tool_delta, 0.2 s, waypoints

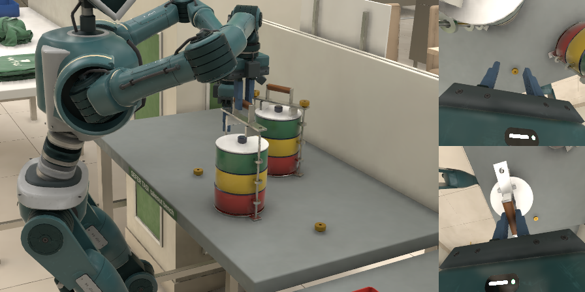R 72 486 1585, 1 100 0, 88 -1 48, 16. L 43 613 1804, 0 100 0, -20 0 -98, 50. Base. Camera 1584, 1 35 94, 100 -3 0

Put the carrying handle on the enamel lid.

R500500516500500502484 L500500500500500501500 B500501500
